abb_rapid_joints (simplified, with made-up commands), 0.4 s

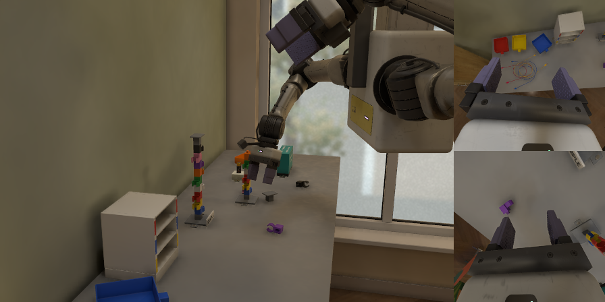R joints 75 77 -116 134 49 -45 -153, 325 -295 155, 23 27 -93, 69 -73 -4, 60. L joints 69 107 -26 138 -77 68 11, 325 388 607, 76 -16 -63, -40 -88 -26, 94. Torso joints 436. Base. Camera 419 1217 643, 1 -97 -25, -100 -1 0
T_ROB_R: MoveAbsJ [74.8,77.1,-116.0,134.3,48.6,-45.0,-152.6], v10, fine, tool0;
T_ROB_R: g_MoveTo 59.8;
T_ROB_L: MoveAbsJ [68.8,107.1,-26.0,138.1,-76.5,67.6,11.1], v10, fine, tool0;
T_ROB_L: g_MoveTo 94.0;
Set_torso [435.6];
Set_base [0.0,0.0,0.0];

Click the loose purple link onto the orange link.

T_ROB_R: MoveAbsJ [60.5,73.9,-114.9,133.3,18.1,-30.8,-143.1], v200, fine, tool0;
Set_base [0.1,0.2,0.0];
